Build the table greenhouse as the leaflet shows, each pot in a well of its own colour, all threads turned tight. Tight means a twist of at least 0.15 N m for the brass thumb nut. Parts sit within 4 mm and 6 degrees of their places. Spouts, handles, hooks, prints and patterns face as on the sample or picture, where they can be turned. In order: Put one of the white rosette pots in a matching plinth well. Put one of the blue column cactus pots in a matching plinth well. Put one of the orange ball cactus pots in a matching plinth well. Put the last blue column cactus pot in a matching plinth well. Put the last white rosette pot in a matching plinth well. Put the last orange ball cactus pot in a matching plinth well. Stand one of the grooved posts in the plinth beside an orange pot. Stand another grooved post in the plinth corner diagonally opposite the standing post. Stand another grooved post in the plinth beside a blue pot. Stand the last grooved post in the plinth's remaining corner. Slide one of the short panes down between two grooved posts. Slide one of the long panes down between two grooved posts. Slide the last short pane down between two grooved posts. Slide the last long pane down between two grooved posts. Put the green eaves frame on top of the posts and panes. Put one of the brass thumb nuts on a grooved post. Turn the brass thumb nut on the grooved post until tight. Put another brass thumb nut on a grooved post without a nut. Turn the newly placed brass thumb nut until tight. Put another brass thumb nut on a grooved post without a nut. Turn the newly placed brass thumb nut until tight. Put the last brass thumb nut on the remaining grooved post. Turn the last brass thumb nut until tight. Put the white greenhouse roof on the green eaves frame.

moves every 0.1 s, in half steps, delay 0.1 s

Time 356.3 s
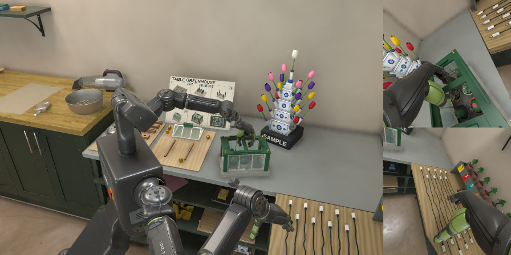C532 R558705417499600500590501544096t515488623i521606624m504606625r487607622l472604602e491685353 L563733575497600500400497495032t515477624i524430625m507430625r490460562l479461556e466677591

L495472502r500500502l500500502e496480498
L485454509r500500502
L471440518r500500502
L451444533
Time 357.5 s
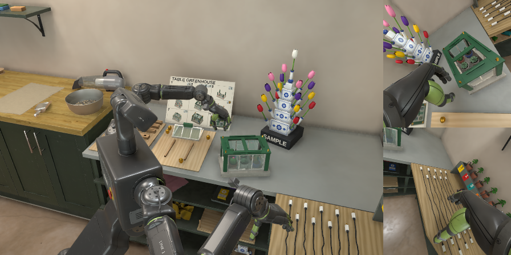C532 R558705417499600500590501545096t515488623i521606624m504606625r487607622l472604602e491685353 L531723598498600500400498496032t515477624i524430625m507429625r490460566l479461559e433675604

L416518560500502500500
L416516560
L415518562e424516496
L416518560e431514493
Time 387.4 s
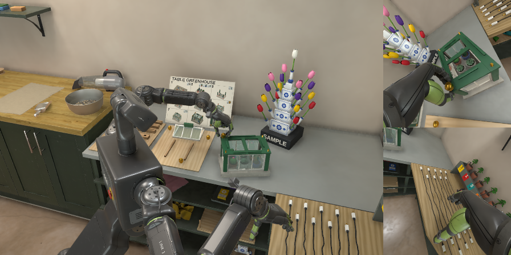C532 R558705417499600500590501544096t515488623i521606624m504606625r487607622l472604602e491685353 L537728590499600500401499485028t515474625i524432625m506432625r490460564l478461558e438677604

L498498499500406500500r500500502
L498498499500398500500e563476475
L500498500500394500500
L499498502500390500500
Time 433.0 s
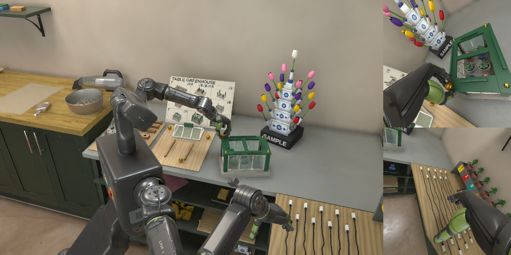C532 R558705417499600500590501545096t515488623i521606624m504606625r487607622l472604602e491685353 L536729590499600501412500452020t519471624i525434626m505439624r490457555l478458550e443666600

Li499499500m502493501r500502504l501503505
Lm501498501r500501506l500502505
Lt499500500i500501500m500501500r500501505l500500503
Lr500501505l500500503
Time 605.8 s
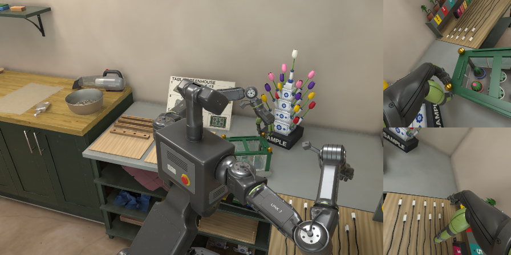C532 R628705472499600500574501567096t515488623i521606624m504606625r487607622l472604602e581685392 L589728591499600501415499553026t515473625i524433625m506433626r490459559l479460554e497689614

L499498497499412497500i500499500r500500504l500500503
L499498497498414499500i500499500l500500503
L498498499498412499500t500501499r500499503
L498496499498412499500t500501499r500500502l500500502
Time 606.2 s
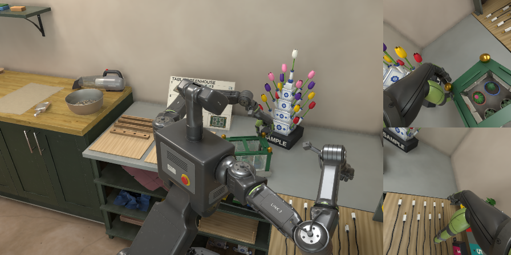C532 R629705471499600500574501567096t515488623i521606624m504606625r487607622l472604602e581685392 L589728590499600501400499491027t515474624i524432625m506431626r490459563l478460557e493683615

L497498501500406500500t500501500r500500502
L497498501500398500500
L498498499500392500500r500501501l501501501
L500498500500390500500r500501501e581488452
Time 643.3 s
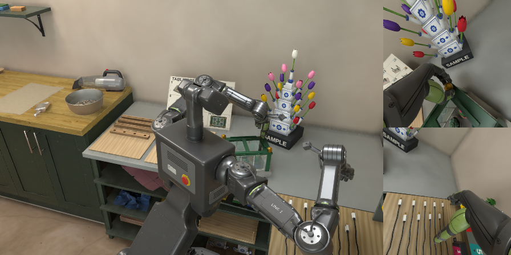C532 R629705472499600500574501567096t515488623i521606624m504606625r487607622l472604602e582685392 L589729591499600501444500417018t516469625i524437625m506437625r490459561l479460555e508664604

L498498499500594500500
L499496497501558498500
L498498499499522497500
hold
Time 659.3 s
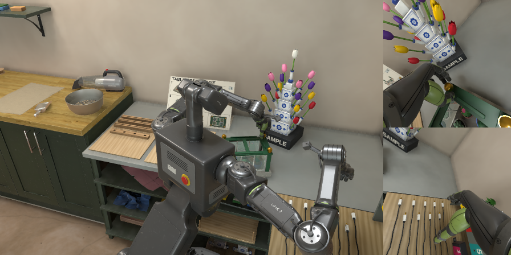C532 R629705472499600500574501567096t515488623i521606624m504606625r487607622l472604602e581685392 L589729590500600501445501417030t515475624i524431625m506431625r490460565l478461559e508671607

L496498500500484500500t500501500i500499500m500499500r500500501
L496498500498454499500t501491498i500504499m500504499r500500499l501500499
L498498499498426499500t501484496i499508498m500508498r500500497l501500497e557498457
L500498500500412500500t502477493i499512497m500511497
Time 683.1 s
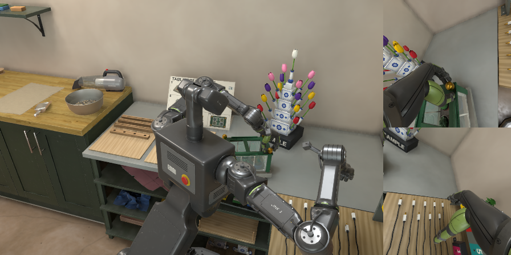C532 R629705472499600500574501567096t515488623i521606624m504606625r487607622l472604602e582685392 L590729558500600500408500462030t515476624i524431626m506431625r490459564l479461558e512666602

Ll500500501
L498498499500496500500t500499500
L500498496500490500500
L502498496500468500500e526488474
L501498498500434500500
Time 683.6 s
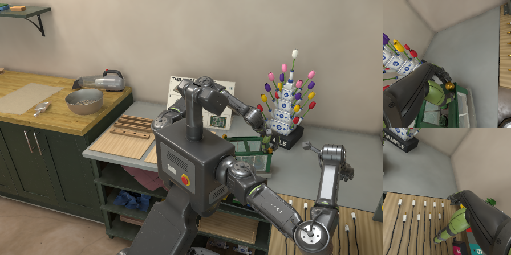C532 R628705472499600500574501567096t515488623i521606624m504606625r487607622l472604602e582685392 L590729558500600500409500458029t516475624i524431626m506431625r490459566l478461560e513665601

L498498499500412500500
L498498499500408500500e560496434
L496498498500432500500
L496496500500468500500
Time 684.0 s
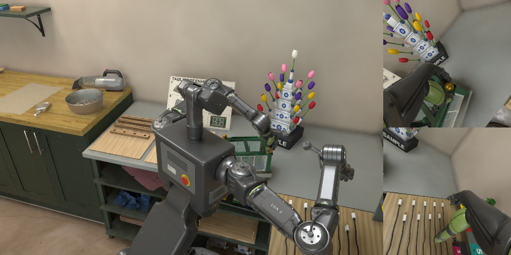C532 R629705471499600500574501567096t515488623i521606624m504606625r487607622l472604602e582685392 L591729558500600499446499416029t516475624i524431626m506431625r490459566l478461560e524663590

hold
hold
L498500499i500503499m500501500
L501500498500506500500t499496500i500507499m500505500
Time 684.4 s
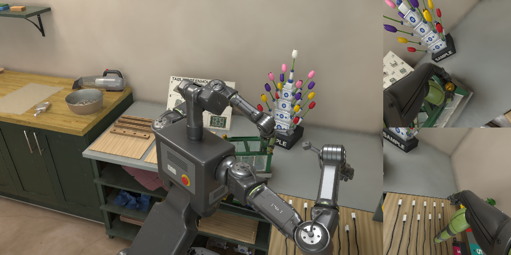C532 R628705472499600500574501567096t515488623i521606624m504606625r487607622l472604602e582685392 L590728558500600499458499409029t516475624i524431626m506431625r490459566l478461560e526664588

L502498496501516498500i500506500
L498498499501546498500m500505500
L497498501500574500500t500497500i500499500e459500546
L496498500500586500500t500499499i499502499m500501499l501500499
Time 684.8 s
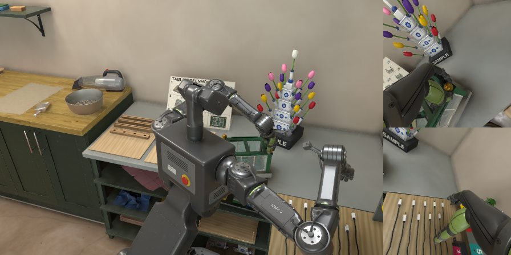C532 R629705471499600500574501567096t515488623i521606624m504606625r487607622l472604602e582685392 L591729557500600500438500421020t515471624i524437626m506436625r490459566l478461560e521664594

L496498500501582498500t500498499m500501499r500500497l501500498
L498498499501552498500t500497499i500503499m500502499l501500497
L498496499500520500500r500500497
Lr500500497l500500498e498494499
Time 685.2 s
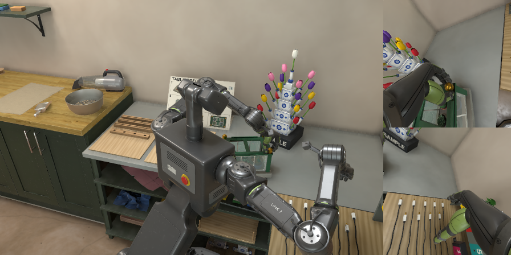C532 R628705472499600500574501567096t515488623i521606624m504606625r487607622l472604602e582685392 L591729558500600500410500457019t515471624i524437625m506437625r490459564l479461558e514666601

Ll500499498
Lt500497500r500499498
Lt500494499i499504499m500502499
L496498500t501485496i498508498m500507497
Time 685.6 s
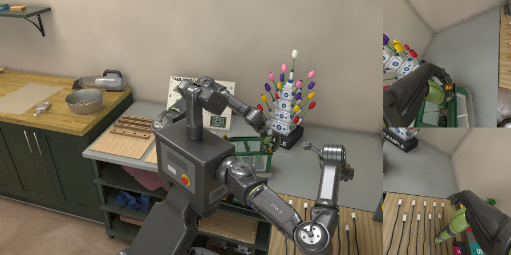C532 R629705472499600500574501567096t515488623i521606624m504606625r487607622l472604602e582685392 L591729557500600500409500459017t515469624i524437625m506437625r490459561l479460555e514665601

Lt503475491i498513496m500512495r500500499l500500499
L496498500500502500500t503472489i498516495m500514494r500499497l500500498
L497498501500506500500t504472488i497516494
L497498501500524500500m499514494r500499497l500499498
L497498501501538498500l500499498
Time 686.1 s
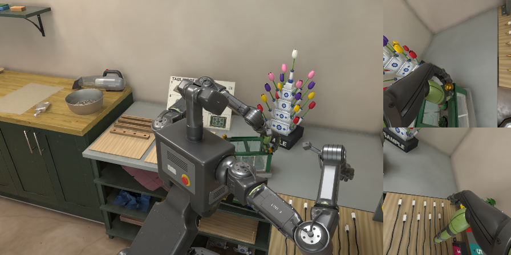C532 R629705472499600500574501567096t515488623i521606624m504606625r487607622l472604602e582685392 L591729558500600500406500467015t515468624i524438625m506439624r490458558l478459553e512666602

L496498500501528498500t503473489m499513494r499499498
Lt501475490i498516495m500511495l500499499
L498498499t500476491
Lt499477492i498515495m500510496
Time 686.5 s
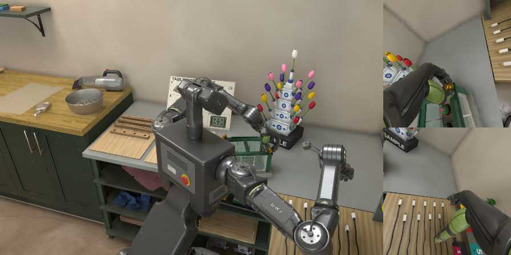C532 R629705472499600500574501567096t515488623i521606624m504606625r487607622l472604602e582685392 L591729558500600500402500478015t517468624i524438626m506440624r490457556l478458551e510667604

L498498499500504500500t499474490i497516494m500511495
L498498499500524500500t500473489i497517494m500512495
L498498499500540500500t499473489i497516494e484506513
L496498498498532499500t498475489i498515494m500510495
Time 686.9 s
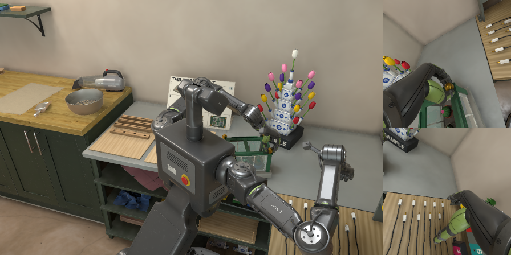C532 R629705472499600500574501567096t515488623i521606624m504606625r487607622l472604602e582685392 L591729558500600500400500493014t519468624i524438626m506441624r490457556l478458551e508668606

Lt496476491m500508496
L497498497t494478491i498515495
hold
L498498499500504500500t493478491i497514495
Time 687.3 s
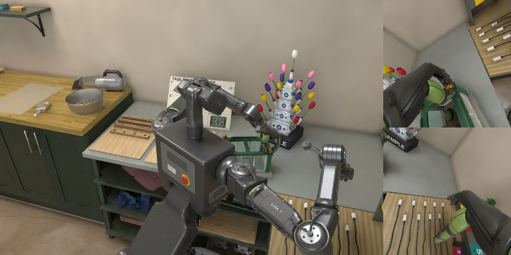C532 R629705472499600500574501567096t515488623i521606624m504606625r487607622l472604602e581685392 L591729558500600499400500499014t520468624i524438625m506441624r490457556l478458551e507668606

L498498499500516500500
L498498499500526500500
L496498498500520500500t492479492i498514495m500507497
Lt491478491
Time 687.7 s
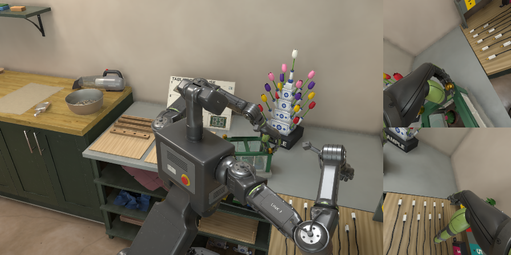C532 R629705472499600500574501567096t515488623i521606624m504606625r487607622l472604602e582685392 L591729558500600499401500512014t520468624i523438626m505441624r490457556l478458551e506670607

hold
L496498498501502498500
Lt490478491i498515495
L498498499
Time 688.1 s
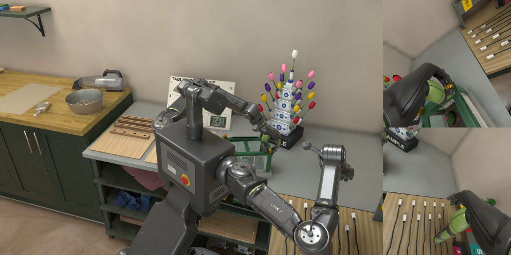C532 R629705472499600500574501567096t515488623i521606624m504606625r487607622l472604602e582685392 L591729558501600500401501513013t519468624i524438626m505441624r490457556l478458551e506670608

L498498499500504500500
L498498499500516500500
L498498499500528500500t489478491i498514495
L498498499500522500500
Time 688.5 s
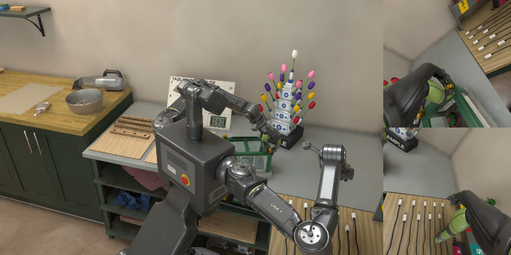C532 R629705472499600500574501567096t515488623i521606624m504606625r487607622l472604602e582685392 L591729558500600500403500523014t518468624i524438626m505441624r490457556l478458551e505671608

L498498499500510500500
Lt490479491i498513495
Lt490480492m501506497
L496498498500506500500i497512496
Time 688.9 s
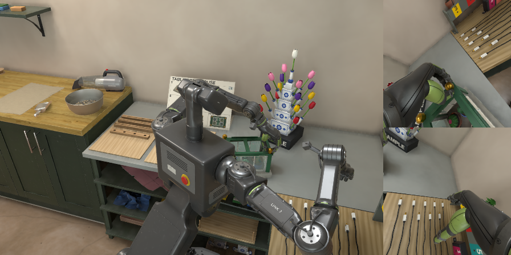C532 R629705472499600500574501567096t515488623i521606624m504606625r487607622l472604602e582685392 L591729558500600500404500526014t517468624i525438625m505441624r490457556l478458551e505672608

L496498498500524500500i497512496e499506502
L496498498500542500500t490479491i497513496m501507497
L498498499500534500500
Lt490478491i497515495
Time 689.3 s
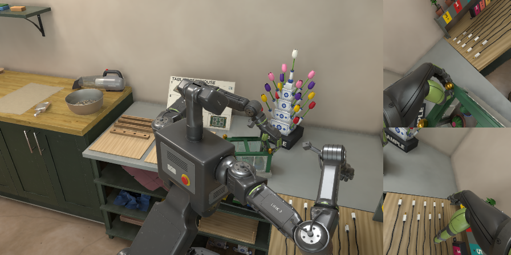C532 R629705472499600500574501567096t515488623i521606624m504606625r487607622l472604602e581685392 L591729557500600499411500545014t517468624i525437626m505441624r490457556l478458551e505675609

hold
L494498498t501481494i497518494m500507498
Lt514489498i497513496m500506498
L494492504t514495500i498510497m500503499
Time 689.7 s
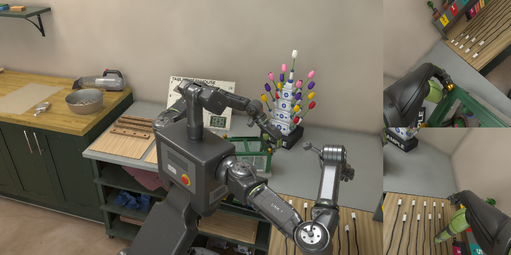C532 R629705471499600500574501567096t515488623i521606624m504606625r487607622l472604602e581685392 L591729557500600499411501546000t502457619i525440625m506445623r490457556l478458551e505675609

L499480508t512499501i498507498m500501499
L499470506t511501501i498507498m500499500
L498466504t509502501i498506498m500498501
L496474498t505501501i499505499m500499501
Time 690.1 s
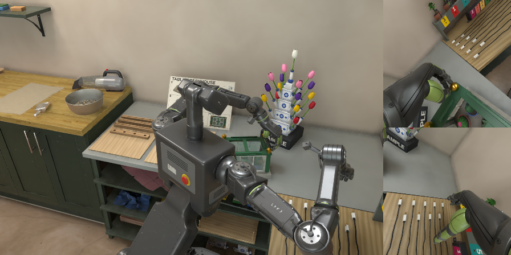C532 R629705472499600500574501567096t515488623i521606624m504606625r487607622l472604602e581685392 L592724558500600499411500547000t514459622i523445624m506445623r490457556l478458551e505673609

L497488501t501502501r500501501l501501501
Lt500506502i501497501m500498501r500502505l501502504
Lt500503502i500498501m500499501r500503510l501503508
Li500499501m500500501
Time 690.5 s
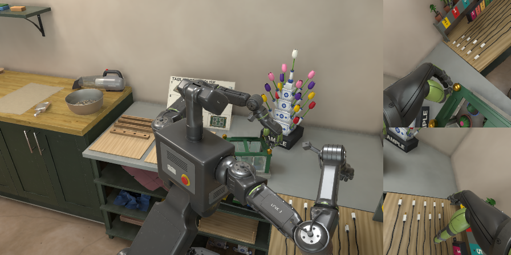C532 R629705472499600500574501567096t515488623i521606624m504606625r487607622l472604602e582685392 L592722558500600500411500546006t515464624i524444625m506443625r490459561l479460555e505673609

Lm500500501
L493488506500498500500t500502500i500499500m500498500
L489474515500494500500t500506500i500493500m500493500
L480470537501486498500t500510500i500489500m500490500e469478511
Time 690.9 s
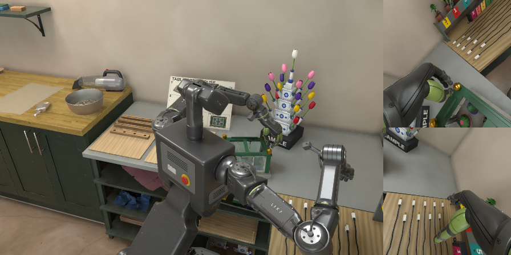C532 R629705472499600500574501567096t515488623i521606624m504606625r487607622l472604602e582685392 L591721559500600500411500545007t515465624i523443625m506442625r490460566l479461559e505672609

L470478561501478498500i500490500m500491500e451478518
L458490578500470500500
L453500584500466500500t500502500
L451506585501466498500m500499500
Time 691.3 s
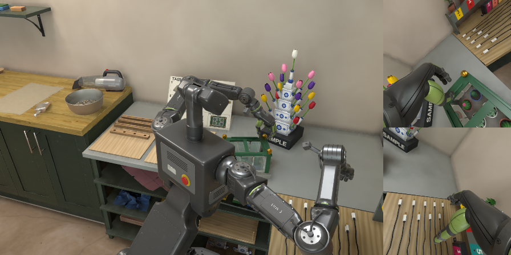C532 R628705472499600500574501567096t515488623i521606624m504606625r487607622l472604602e582685392 L584718573500600500404500528027t515474624i523432625m506432625r490460566l479461559e495669613

L447510584503466499500
L443512582502464501500e431500514
L441514582500464500500e431498510
L440514579500464500500
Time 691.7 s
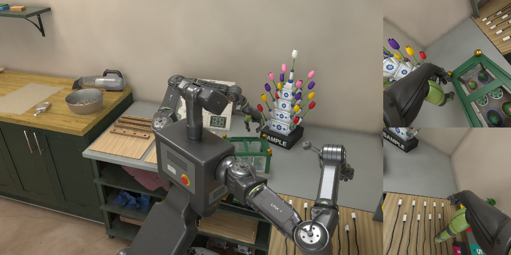C532 R629705472499600500574501567096t515488623i521606624m504606625r487607622l472604602e581685392 L572721593501600501400501499028t515474624i523432625m506432625r490460566l479461559e475669618

L438514578500464500500
L437514577500464500500
L434514574500464500500
L431514571501464503500
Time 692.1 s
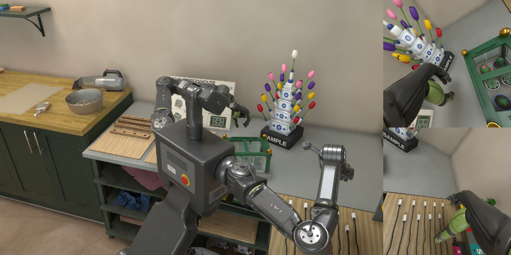C532 R628705472499600500574501567096t515488623i521606624m504606625r487607622l472604602e581685392 L558724610501600501404501472028t515474624i523432625m506432625r490460566l479461559e459673619

L429516570501464503500e438512493
L426516566500464500500e433510489
L424514566500462500500
L424512561500464500500
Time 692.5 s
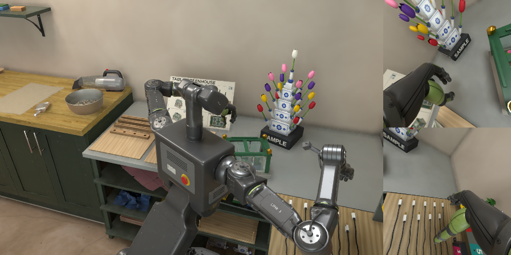C532 R628705472499600500574501567096t515488623i521606624m504606625r487607622l472604602e581685392 L543728624500600501416501446028t515474624i523432625m506432625r490460566l479461559e445676616

L420516560500464500500
L418516559500464500500
L416514555499464502500
L415514551499464502500
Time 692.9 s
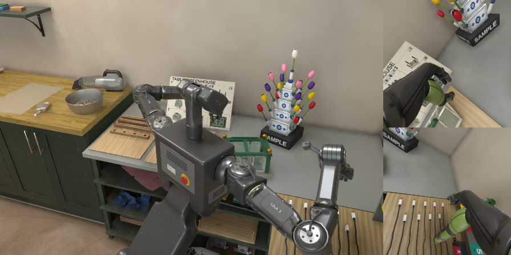C532 R628705472499600500574501567096t515488623i521606624m504606625r487607622l472604602e581685392 L527731635500600501430501428028t515474624i523432625m506432625r490460566l479461559e435680613

L413516550502464501500
L411516547502464501500
L409518546500464500500
L413522541500466500500
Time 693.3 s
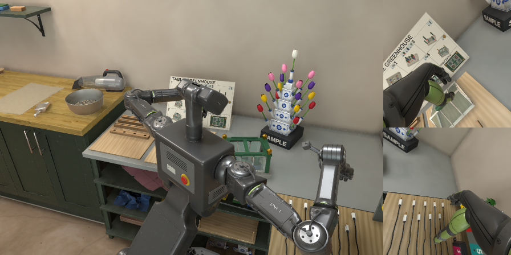C532 R628705472499600500574501567096t515488623i521606624m504606625r487607622l472604602e581685392 L506735647500600501455500410028t515474624i523432625m506432625r490460566l479461559e420686605

L420524535500470500500
L439526526499476502500
L462528517499484502500
L482520507
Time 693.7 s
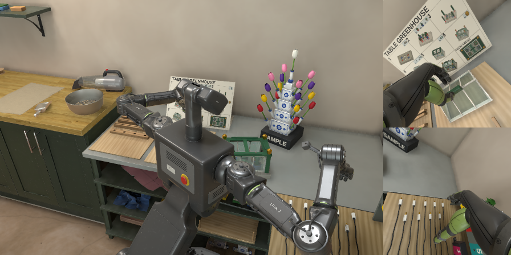C532 R628705472500600500574500567096t515488623i521606624m504606625r487607622l472604602e581685392 L493740652499600500471500404028t515474624i523432625m506432625r490460566l479461559e415688601

L495508502500498500500
hold
hold
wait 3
L504500500
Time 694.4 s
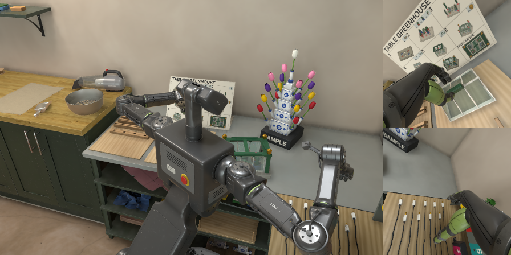C532 R628705472500600500574500567096t515488623i521606624m504606625r487607622l472604602e581685392 L491742653499600500473500404028t515474624i523432625m506432625r490460566l479461559e414688600

hold
hold
hold
L496514498
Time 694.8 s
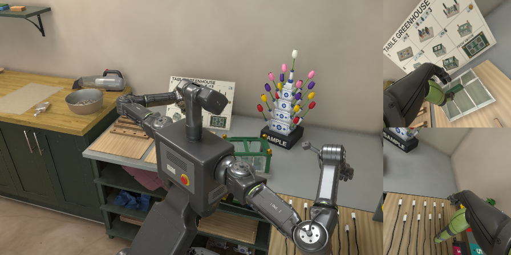C532 R628705472499600500574501567096t515488623i521606624m504606625r487607622l472604602e581685392 L492742653499600500473500404028t515474624i523432625m506432625r490460566l479461559e414688600

L494530498498498499500
L496536498
L500532500
L500518500
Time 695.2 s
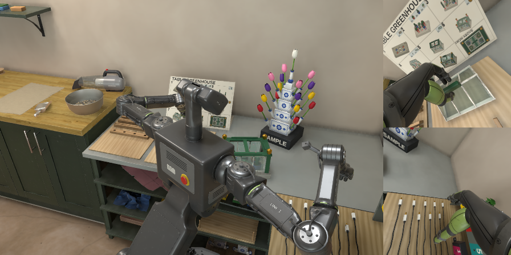C532 R628705472500600500574500567096t515488623i521606624m504606625r487607622l472604602e581685392 L491749653500600499474499403028t515474624i523432625m506432625r490460566l479461559e414689600

L500506500
hold
hold
Lt500495500i500505500m500505500
hold
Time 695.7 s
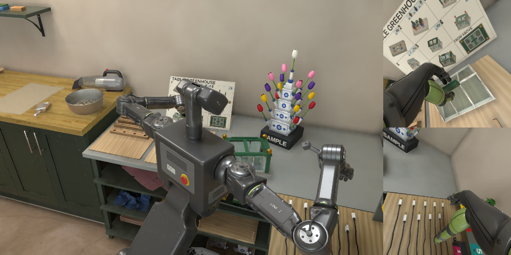C532 R628705472500600500574500567096t515488623i521606624m504606625r487607622l472604602e581685392 L491750652500600499474499403026t515473624i523433625m506433625r490460566l479461559e414689601

Lt500495500i500505500m500505500
Lt500496500i500505500m500505500
Lt500496500i500505500m500505500
Lt500496500i500506500m500505500
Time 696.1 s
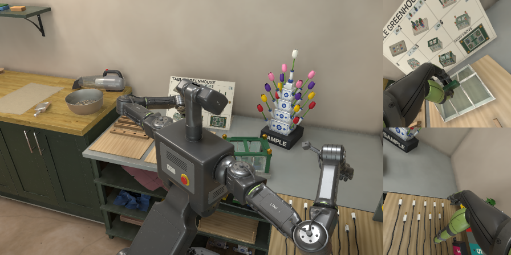C532 R628705472499600500574500567096t515488623i521606624m504606625r487607622l472604602e581685392 L491750653500600499474499403013t515467624i524440626m506439625r490460566l479461559e414689601

Lt500496500i500501500m499500500
Lt500497499i500502499m500501499
Lt500492497i499504498m500503498r500499498l500499498
Lt501488495i499507497m500506497r500500497l501500497
L500496500t501488496l501499497
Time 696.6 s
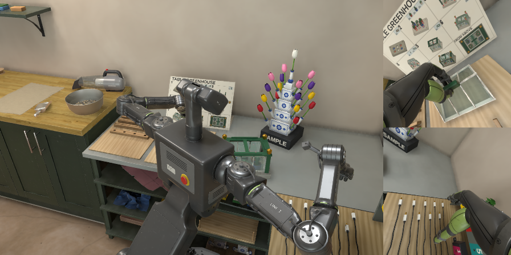C532 R628705472500600500574500567096t515488623i521606624m504606625r487607622l472604602e581685392 L491750652500600499474499403010t515466624i524441625m506441625r490460565l478461558e414689601

L500480500m500506498r500500497l501499497
L503458499r500500497
L513438495l500500498
L528422490500498500500r500499497l500500498
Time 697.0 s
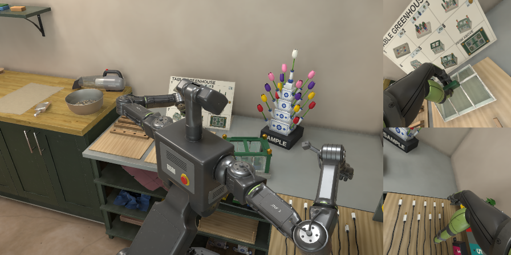C532 R628705472500600500574501567096t515488623i521606624m504606625r487607622l472604602e581685392 L492742652500600499474499403010t515466624i524442625m507441625r490460561l479460555e414688600

L548418484
L566422478500496500500r500499497l500499498
Re499500502 L580434471500496500500e564464543
L584444466500494500500e572456541
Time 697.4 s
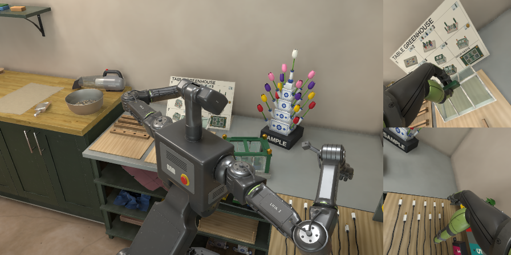C532 R628705472499600500574501567096t515488623i521606624m504606625r487607622l472604602e581685392 L505727648500600500477500403010t515466624i524442625m507441625r490459558l478459552e424683608

L586452461500494500500r500499499l500499499e579454538
L586460456500494500500e584460533
Re498494499 L586460452500494500500e590458528
L582462446500494500500r500499499e591460521
